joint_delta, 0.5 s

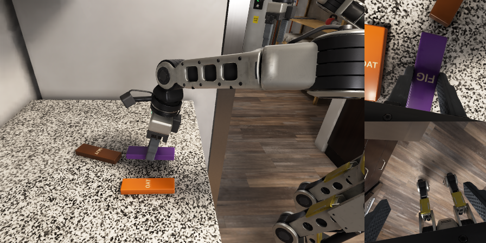R joints 114 5 -82 77 -68 104 -103, 401 37 241, 0 0 -100, 0 -100 0, 110. L joints -33 109 14 81 -80 61 -138, 439 574 44, 20 17 -97, 66 -75 0, 35. Torso joints 402. Camera 78 877 416, 56 -64 -52, -74 -67 3

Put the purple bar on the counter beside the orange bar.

L456502497491499462535531
